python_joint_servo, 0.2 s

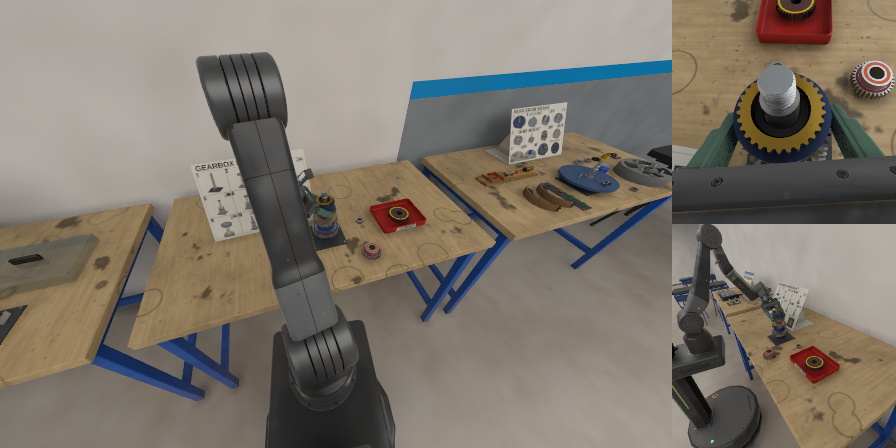R joints -17 38 107 -63 57 136, 542 -60 153, 22 -71 -66, -95 -30 0, 82. Torso joints 483. Camera -87 -11 688, 70 -10 -70, -14 -99 0
arm.servo_j([-0.291, 0.667, 1.863, -1.107, 0.989, 2.379])
arm.gripper.move(0.082)
torso.move(0.483)

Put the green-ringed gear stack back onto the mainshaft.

arm.servo_j([-0.292, 0.676, 1.867, -1.119, 0.984, 2.397])
arm.gripper.move(0.072)
